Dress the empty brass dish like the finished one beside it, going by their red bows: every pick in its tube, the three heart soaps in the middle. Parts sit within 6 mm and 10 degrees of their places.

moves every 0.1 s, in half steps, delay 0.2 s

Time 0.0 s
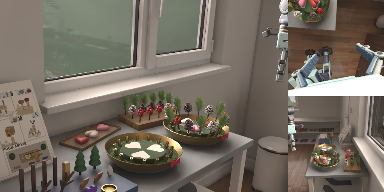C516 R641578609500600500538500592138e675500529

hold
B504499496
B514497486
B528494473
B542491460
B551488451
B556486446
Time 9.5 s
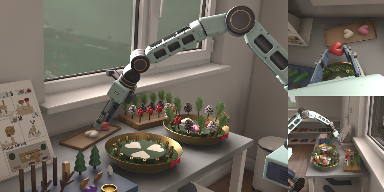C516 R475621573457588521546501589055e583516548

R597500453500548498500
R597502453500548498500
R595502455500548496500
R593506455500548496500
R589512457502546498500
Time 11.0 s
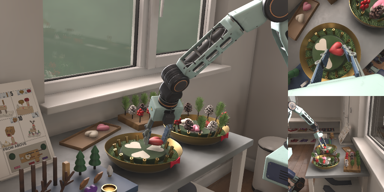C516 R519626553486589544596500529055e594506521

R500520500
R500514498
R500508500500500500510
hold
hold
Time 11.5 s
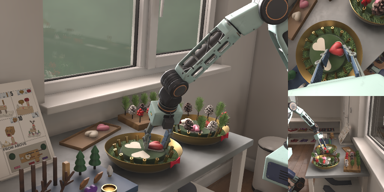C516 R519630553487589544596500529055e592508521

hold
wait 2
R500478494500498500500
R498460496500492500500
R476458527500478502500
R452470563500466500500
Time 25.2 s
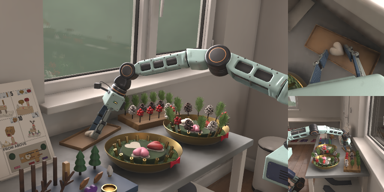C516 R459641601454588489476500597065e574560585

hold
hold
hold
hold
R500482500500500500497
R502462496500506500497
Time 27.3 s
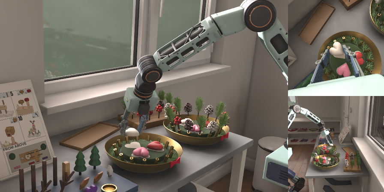C516 R498622558485588545595501530052e583514524

R502514496500508498500
R500502498
hold
hold
hold
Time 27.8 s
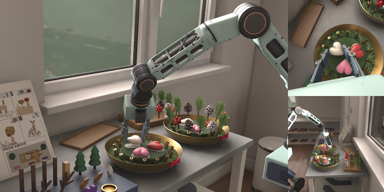C516 R500626556493588546599499516052e579518521

R498504500
R498510502500498502500
R498514502
R500514500
R500510500
R500506500500500500510
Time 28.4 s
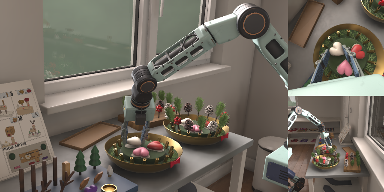C516 R500628557492588546598500517052e578519521

hold
hold
hold
hold
hold
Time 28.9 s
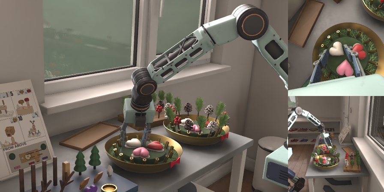C516 R500630557492588546598500517062e578519521

R500496500
R500486500e498488502
R500472500e498472502
R500458500e500460502
R500450500e502456502
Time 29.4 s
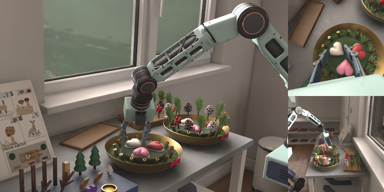C516 R500626557492588546598500517062e578516521

R500450500e502456500
R500458500e500460500
R500462500e498462500
R500462500e498462500
R500462500e498462500
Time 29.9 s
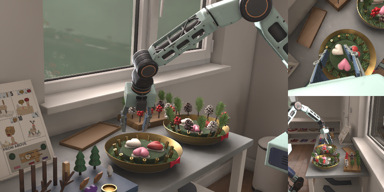C516 R500615557492588546598500517062e578507522

R500460500e498462500
R500462500e498462500
R500460500e498460500
R500464500e498460500
R500474500e494466498
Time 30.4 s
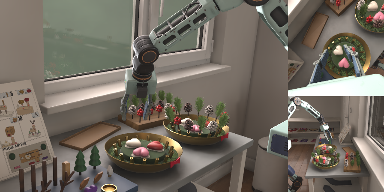C516 R500604557492588546598500517062e578496522

R500488500
hold
hold
hold
hold
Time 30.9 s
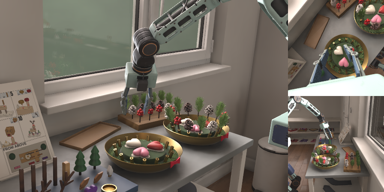C516 R500600557492588546598500517062e578489521

R506486508498502500500
R511478521496502500482
R517486551496504500500
R523500581494506500500
R524510598492506500500
R524512600492506500500
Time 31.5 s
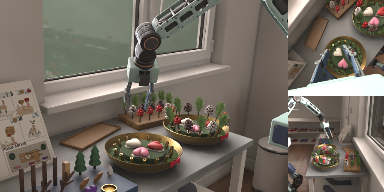C516 R502597562493589545599500516050e580487525

R524514600494506500500
R524514600494506500500
R524512598494506500500
R524512600492506500500
R524514598492506500500
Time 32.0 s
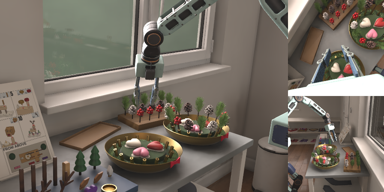C516 R509601592496592538600501509044e580487543

R524514598494506500500
R524514598494506500500
R526514600494506500500
R524514600494506502500
R522514597494506502500
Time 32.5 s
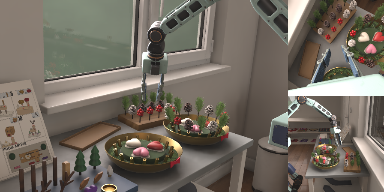C516 R515604616499595532600500504044e581492557

R524514600494506500500
R524514598492506500500
R526514600494506500500
R526516600494506502500
R523520595494506502500
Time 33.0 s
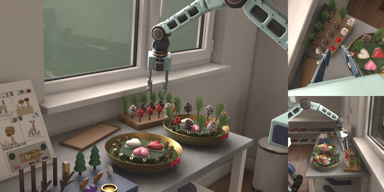C516 R522608643501597525600500498044e582502575

R521526589494506500500
R516532563496504500500
R508532535
R501516512
R500504504500502500500
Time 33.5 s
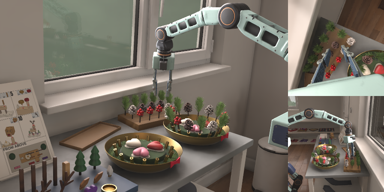C516 R528614667502598519600499493044e584521592

hold
hold
hold
hold
hold
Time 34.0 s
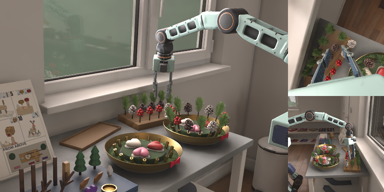C516 R528617668502598518600499492044e584524593

R498514502502498502500
R496528504
R496544506
R498550506
R500548504
R500536504
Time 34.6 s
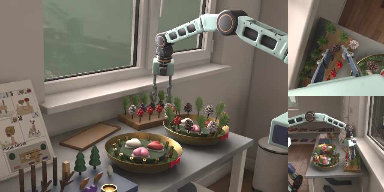C516 R528623669501598519600500493044e583529594

R500518502
hold
hold
hold
R500500500500500500487
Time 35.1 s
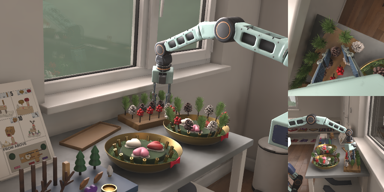C516 R528630670501598519600500493044e583532595

hold
hold
hold
hold
R502500500500500500497
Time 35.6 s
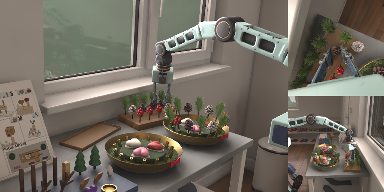C516 R527630670501598519600501493034e583532595

hold
hold
R500482500
R500460500
R500428500
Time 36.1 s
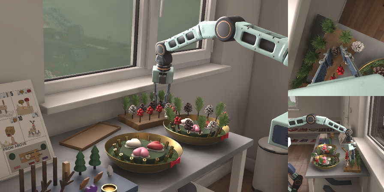C516 R527630670500598519600501493034e583532595

R500408494500498502500
R501398478502496504500
R506402460502496504500e530400470
R508416438502496504500
R512432425502498506500
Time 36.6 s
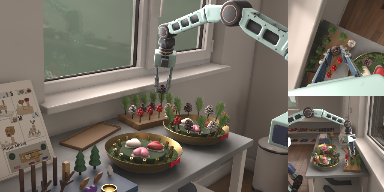C516 R528608667498598521600503495033e586518591

R513448409500496506500
R518464403500496504500
R518478399500496504500
R518484397500498504500
R518490393500498504500
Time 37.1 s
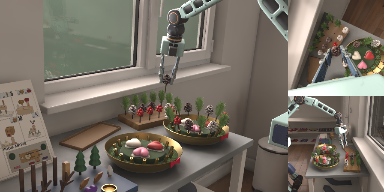C516 R532593644491597523600509498033e595490576

R518492393502496504500
R518492393502496506500
R518490395500496506500
R518492395500496504500
R518492395500496504500
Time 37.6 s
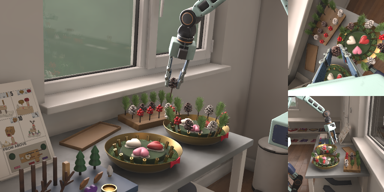C516 R537590612484596524599516502033e607473554

R518492393500496504500
R518490395500496504500
R518492395500498506500
R516494395500498506500
R516498395500496504500
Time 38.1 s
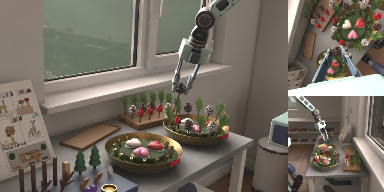C516 R542588586479595525598520505033e617466542

R514504395502496504500
R510516396502496506500
R506530398500496506500
R499552408500496504500
R492570425500498504500
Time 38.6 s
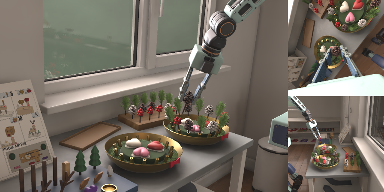C516 R545589557473592526596526509033e627463532

R483586449500498506500
R478590473500498506500e401532476
R483576489e417534475
R486554499498498502500e444528469
R492526502
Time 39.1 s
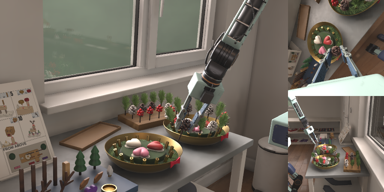C516 R541610543468591527595530512033e608468527

hold
hold
hold
R500500500
hold
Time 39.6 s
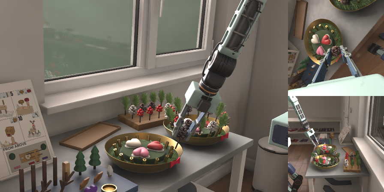C516 R540615543467591526594531513033e601472523

hold
Re499500490
Re499502476
Re502504466
Re502506462
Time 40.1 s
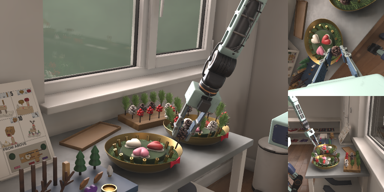C516 R540615543467591526594531513033e601472522

R500500502e502506462
Re502506464
Re504506468
hold
R500500500502500500500e501504478
